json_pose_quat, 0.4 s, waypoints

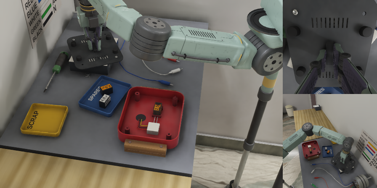R 734 -265 69, -1 0 -100, -97 -25 1, 13. Base. Camera 659 885 886, -6 -73 -68, -100 8 0
{"arm": {"position": [0.734, -0.265, 0.069], "rotation": [0.004, 0.790, -0.613, -0.002], "gripper": 0.013}, "base": [0.000, 0.000, 0.000]}

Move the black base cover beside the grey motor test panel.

{"arm": {"position": [0.734, -0.264, 0.069], "gripper": 0.036}}
